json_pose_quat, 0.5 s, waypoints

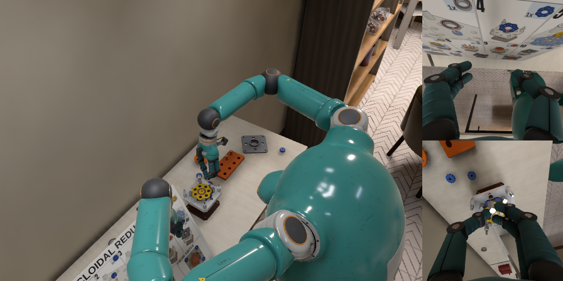R 413 -2 150, -4 13 -99, -96 26 7, 2, tips 0 -11 146, 12 11 148, -12 6 145. L 313 322 218, -2 0 -100, 0 -100 0, 73, tips 0 46 146, 12 -44 147, -12 -45 147. Base. Camera -82 642 1082, 43 -59 -69, -82 -58 -2
{"right": {"position": [0.413, -0.002, 0.150], "rotation": [0.024, -0.604, 0.795, 0.062], "gripper": 0.002, "thumb": [0.000, -0.011, 0.146], "index": [0.012, 0.011, 0.148], "middle": [-0.012, 0.006, 0.145]}, "left": {"position": [0.313, 0.322, 0.218], "rotation": [0.001, 1.000, -0.001, -0.008], "gripper": 0.073, "thumb": [0.000, 0.046, 0.146], "index": [0.012, -0.044, 0.147], "middle": [-0.012, -0.045, 0.147]}, "base": [0.000, 0.000, 0.000]}

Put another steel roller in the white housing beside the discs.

{"right": {"position": [0.413, 0.002, 0.137], "rotation": [0.026, -0.605, 0.793, 0.063], "gripper": 0.000, "thumb": [0.000, -0.006, 0.144], "index": [0.012, 0.003, 0.145]}, "left": {"index": [0.012, -0.045, 0.147], "middle": [-0.012, -0.044, 0.147]}}
